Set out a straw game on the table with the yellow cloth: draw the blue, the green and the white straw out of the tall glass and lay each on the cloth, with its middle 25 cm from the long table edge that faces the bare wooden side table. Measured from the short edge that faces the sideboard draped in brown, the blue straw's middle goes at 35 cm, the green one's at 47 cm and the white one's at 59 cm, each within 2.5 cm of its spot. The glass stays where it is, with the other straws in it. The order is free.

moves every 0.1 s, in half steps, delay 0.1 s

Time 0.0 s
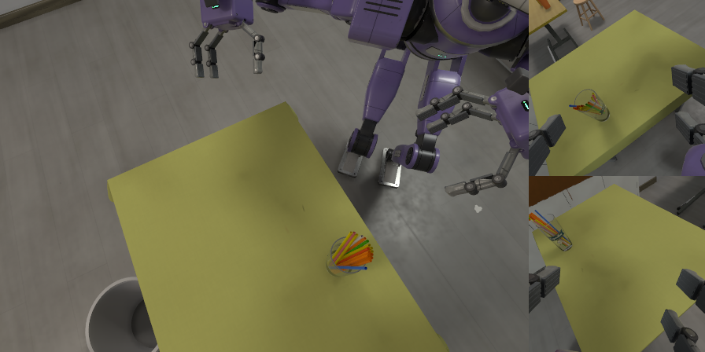C565 R474640380500561421411537529128e500664480 L566624317424565492498510599128e670638292

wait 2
R500498494500496500500
R502496484499492502500
R506494472499486502500e481482488
R510492463501480503500e472472483
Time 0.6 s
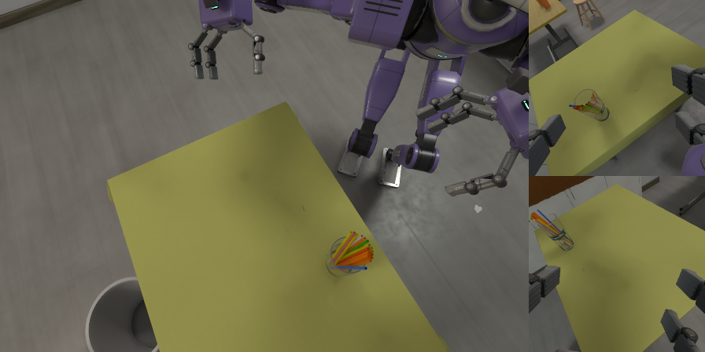C565 R475640379502561421410536526128e499664479 L566624317424565492498510599128e671638292

R510490452500476504500e466470476
R514488443499472504500e461464468
R517486436499470504500e457456462
R520486428500468506500e455450456
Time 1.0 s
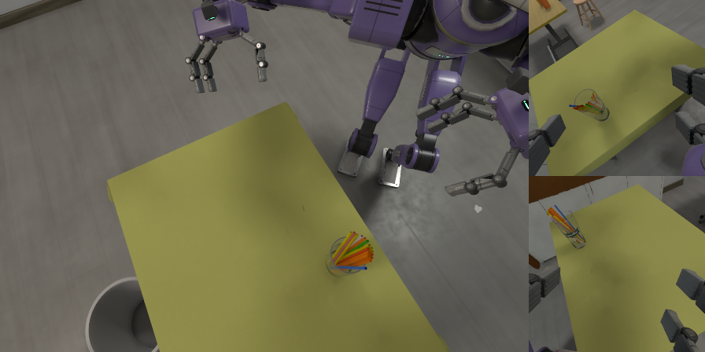C565 R477638369514561422406534510128e491657474 L566624317424565492498510599128e671638293

R524488423500466506500e454444448
R526490418498464506500e456438442
R527492414498464506500e459434439
R529494410499464508500e461428429
